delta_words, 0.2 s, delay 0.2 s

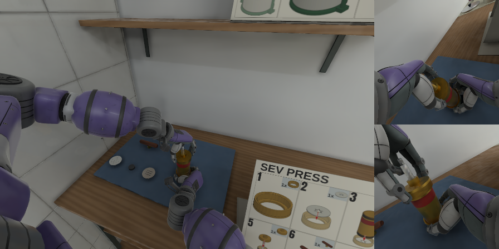R -12 546 400, -41 56 72, 87 -1 50, 40, tips 15 10 124, 15 84 125, 7 45 62, -10 43 55. L -16 451 406, -1 100 0, -81 -1 -59, 58, tips 15 -11 124, 24 -84 125, 6 -84 125, -10 -42 57. Base. Camera 573, 0 59 80, 100 0 0

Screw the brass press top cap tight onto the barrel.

R down 1 tipaway 0 close 15t502527496i502475497m500499501r500500500 L away 1 cw 26 close 15t501474496i498514499m500514497r499499499 B500500500
